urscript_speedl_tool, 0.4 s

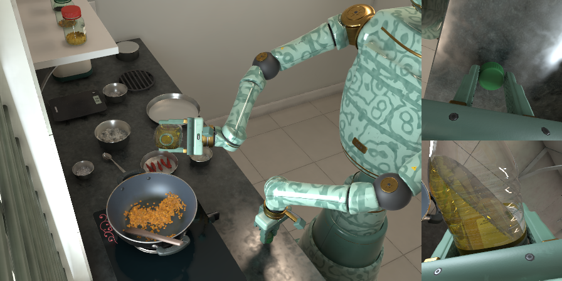R -106 818 934, -100 0 -3, -2 -80 59, 70. L 232 1068 763, 0 100 1, -77 1 -64, 35. Camera 1107, 3 66 75, 100 -5 0

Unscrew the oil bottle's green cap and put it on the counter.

speedl(in_tool([0.026, -0.011, 0.046, 0.00, 0.01, -0.47]), a=5) # right
rq_move(103) # right
speedl(in_tool([0.000, 0.000, 0.044, 0.00, 0.01, 0.02]), a=5) # left
rq_move(133) # left
